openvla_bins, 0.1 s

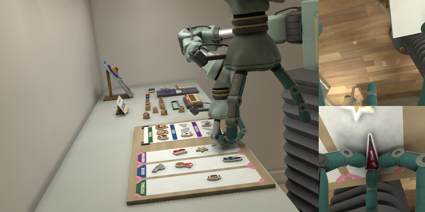R 207 119 1225, 11 97 22, 65 -24 72, 19, tips 0 -17 132, 15 10 132, -14 8 131. L 171 22 700, 12 97 22, -32 -17 93, 142, tips 0 82 147, 71 -41 147, -71 -41 147. Base. Camera 1251, -11 -97 -22

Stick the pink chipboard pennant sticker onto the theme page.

126 118 137 129 138 130 7 128 128 128 128 127 128 128 128 128 128 128 128 128 128 128 255 128 128 128 128 128 128 128 128 128 128 128 128
